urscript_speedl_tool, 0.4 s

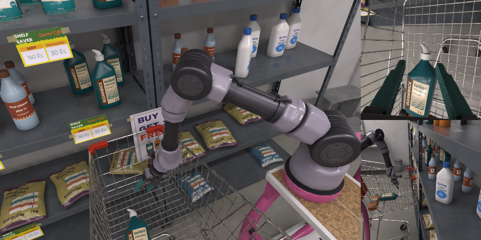R -177 900 678, -50 87 2, 81 46 37, 51. Camera 1681, -1 61 79, 100 2 0

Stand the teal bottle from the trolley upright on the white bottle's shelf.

speedl(in_tool([-0.074, 0.058, 0.158, 0.17, -0.04, 0.10]), a=5)
rq_move(94)
